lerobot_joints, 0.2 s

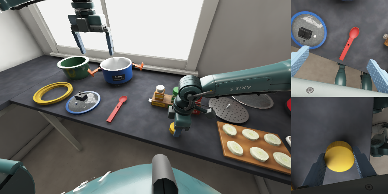R joints 106 29 -114 116 -84 69 -5, 374 -87 38, 0 0 -100, -100 3 0, 49. L joints 124 34 -111 66 -65 100 -151, 540 262 280, 0 1 -100, 0 -100 -1, 110. Torso joints 305. Base. Camera 112 10 440, 73 9 -67, 12 -99 0
{"right_j1.pos": 106.0, "right_j2.pos": 29.2, "right_j3.pos": -114.2, "right_j4.pos": 116.4, "right_j5.pos": -84.2, "right_j6.pos": 69.5, "right_j7.pos": -5.3, "right_grip.pos": 44, "left_j1.pos": 124.3, "left_j2.pos": 34.4, "left_j3.pos": -111.4, "left_j4.pos": 66.4, "left_j5.pos": -64.5, "left_j6.pos": 100.4, "left_j7.pos": -150.9, "left_grip.pos": 100, "t1.pos": 305.4, "forward.pos": 0.0, "left.pos": 0.0, "turn_left.pos": 0.0}

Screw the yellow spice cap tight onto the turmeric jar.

{"right_j1.pos": 107.4, "right_j2.pos": 27.5, "right_j3.pos": -110.6, "right_j4.pos": 110.3, "right_j5.pos": -79.3, "right_j6.pos": 73.4, "right_j7.pos": -18.1, "right_grip.pos": 39, "left_j1.pos": 124.3, "left_j2.pos": 34.4, "left_j3.pos": -111.4, "left_j4.pos": 66.4, "left_j5.pos": -64.5, "left_j6.pos": 100.4, "left_j7.pos": -150.9, "left_grip.pos": 100, "t1.pos": 305.4, "forward.pos": -0.1, "left.pos": -0.1, "turn_left.pos": 0.0}
